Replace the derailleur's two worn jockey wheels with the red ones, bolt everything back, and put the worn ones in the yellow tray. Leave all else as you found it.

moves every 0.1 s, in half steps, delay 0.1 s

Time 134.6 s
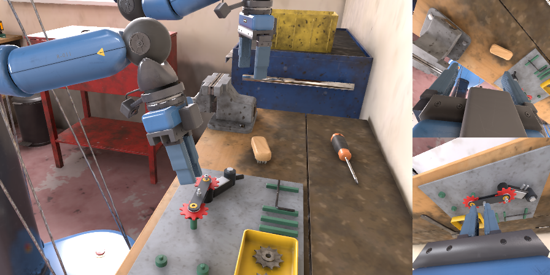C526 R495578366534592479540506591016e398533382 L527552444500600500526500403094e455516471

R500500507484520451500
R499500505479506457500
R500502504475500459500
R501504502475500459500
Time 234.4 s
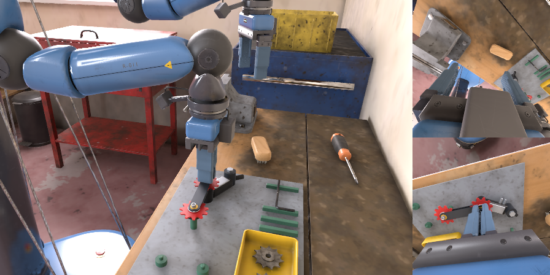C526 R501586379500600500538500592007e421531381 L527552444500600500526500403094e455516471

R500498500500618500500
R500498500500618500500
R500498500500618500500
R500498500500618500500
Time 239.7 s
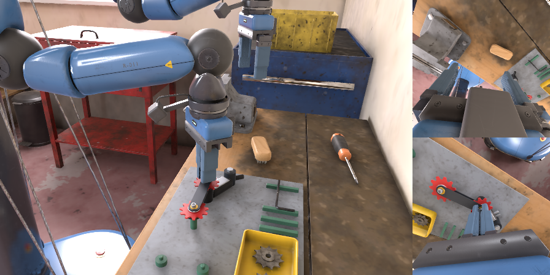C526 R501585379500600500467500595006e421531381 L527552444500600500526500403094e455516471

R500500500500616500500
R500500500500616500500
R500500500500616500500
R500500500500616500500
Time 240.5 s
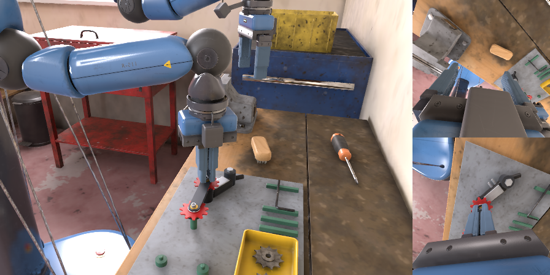C526 R501585379501600500599499514006e421531381 L527552444500600500526500403094e455516471

R500500500500616500500
R500502500500616500500
R500502500500618500500
R500502500500618500500
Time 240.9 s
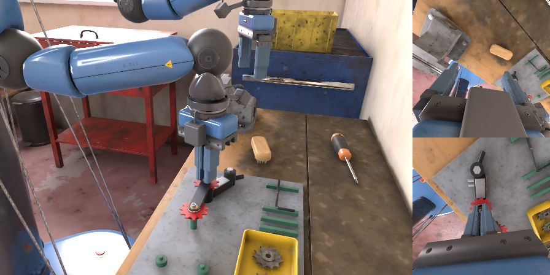C526 R501585379500600500574500433007e421531381 L527552444500600500526500403094e455516471

R500502500500608500510
R500502500500568500507
R500502500500526500500
hold
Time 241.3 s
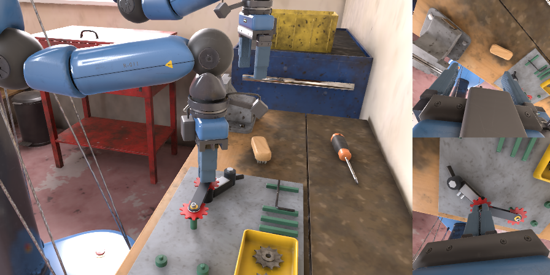C526 R501585379500600500520500402007e421531381 L527552444500600500526500403094e455516471

hold
hold
hold
hold
R498498501500452500500
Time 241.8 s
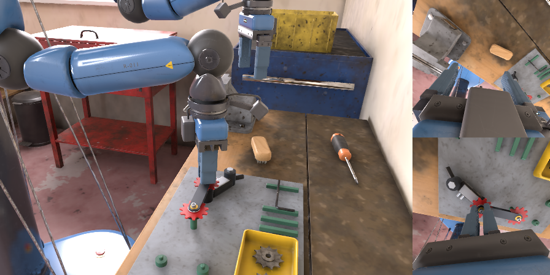C526 R501586379500600500519500402013e421531381 L527552444500600500526500403094e455516471

R498498501500402500500
R500500500500386500500
R500500500500384500500
R500498500500384500500
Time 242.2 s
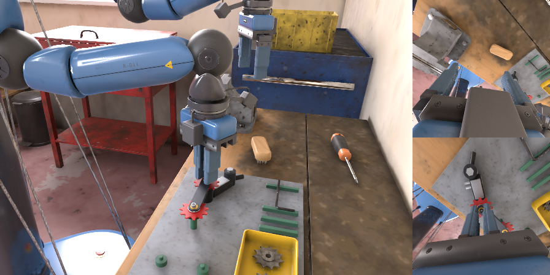C526 R501586379500600500577500436013e421531381 L527552444500600500526500403094e455516471

R500498500500386500500
R499500498500384500500
R499500498500384500500
R500498500500386500500
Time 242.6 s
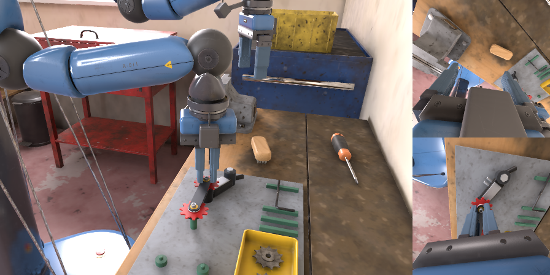C526 R501586379500600500598500518013e421531381 L527552444500600500526500403094e455516471

R500498500500384500500
R498500501501384502500
R498500501501392502487
R500500500500434500500
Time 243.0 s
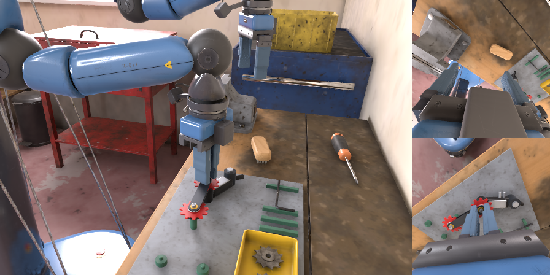C526 R501586379500600500550500587013e421531381 L527552444500600500526500403094e455516471

R500500500500476500500
hold
hold
hold
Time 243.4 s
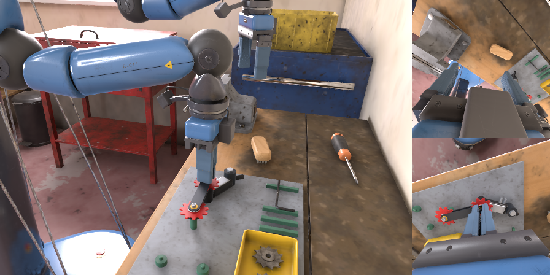C526 R501586379500600500531500595007e421531381 L527552444500600500526500403094e455516471

R500498500500508500500
R500498500500550500500
R500498500500592500500
R500498500499612498500
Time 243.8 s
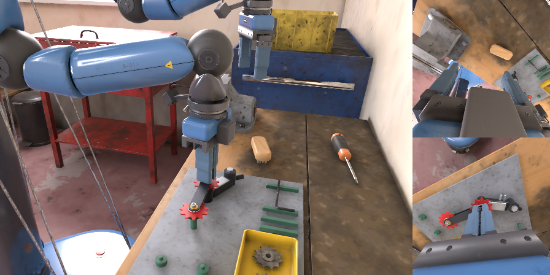C526 R501586379500600500554500584007e421531381 L527552444500600500526500403094e455516471

R500498500499616498500
R500500500500616500500
R500500500500616500500
R500500500500616500500
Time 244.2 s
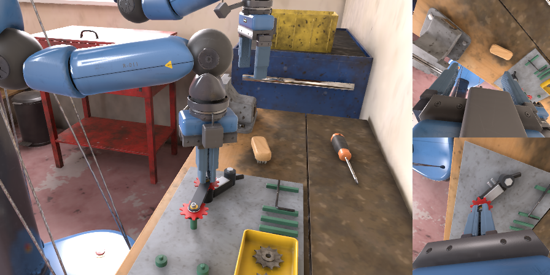C526 R501586379500600500599500513007e421531381 L527552444500600500526500403094e455516471

R500500500499616498500
R500500500499616498500
R500500500500616500500
R500500500500616500500
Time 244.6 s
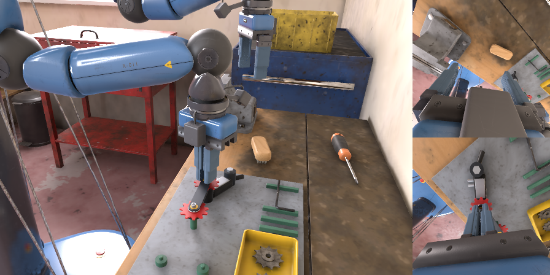C526 R501586379500600500574500432007e421531381 L527552444500600500526500403094e455516471

R500500500500608500510
R500500500499568498506
hold
R498500501500504500500
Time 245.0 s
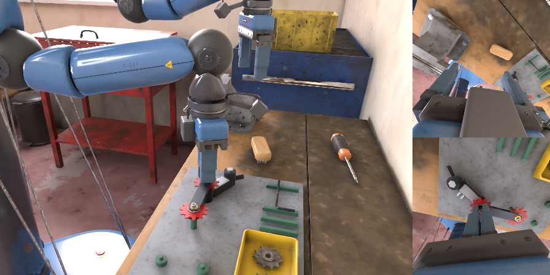C526 R501586379500600500520500402008e421531381 L527552444500600500526500403094e455516471

hold
R500498500
hold
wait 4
R500488500
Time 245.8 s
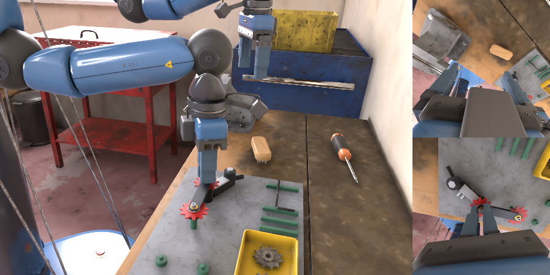C526 R501585379500600500520500402013e421531381 L527552444500600500526500403094e455516471

R499470498500498500540
R493442492500484500540
R485424486500470500540
R482426485500466500540
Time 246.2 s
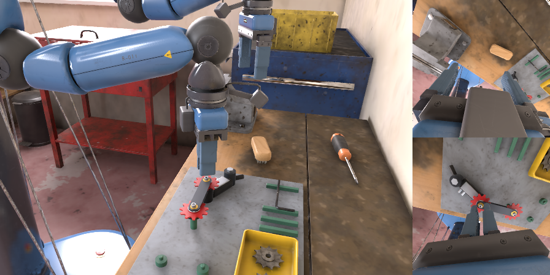C526 R500579378500600500525500403013e421531381 L527552444500600500526500403094e455516471

R485442486500470500540
R492468491500482500540
R498490497501494502540
R500500500499500503534
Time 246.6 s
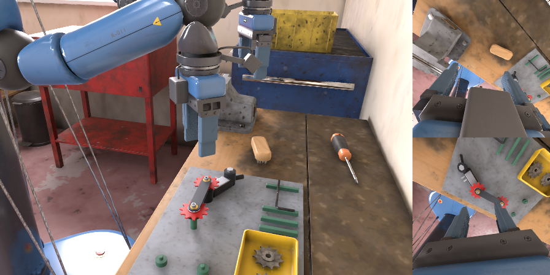C526 R497566375501600500544499410060e421531380 L526552444500600500526500403094e455516471

hold
R500500500500500500500
hold
hold
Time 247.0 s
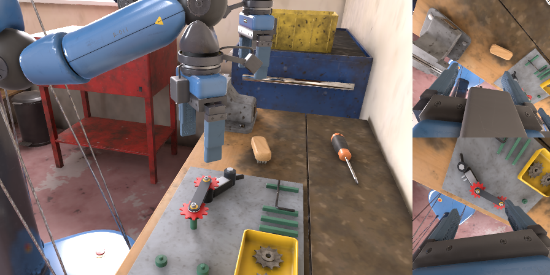C526 R497566375500600500544500410094e421531380 L527552444500600500526500403094e455516471

hold
hold
hold
hold
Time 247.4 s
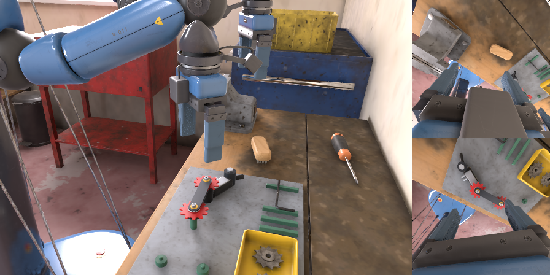C526 R497566375500600500544500410094e421531380 L527552444500600500526500403094e455516471

hold
hold
hold
hold
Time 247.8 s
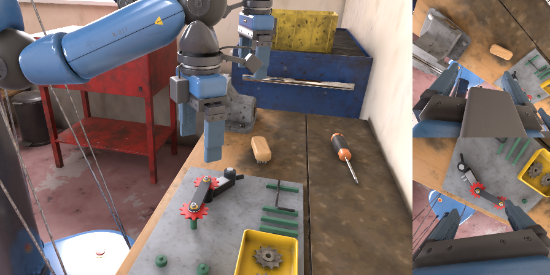C526 R497566375500600500544500410094e421531380 L527552444500600500526500403094e455516471

done
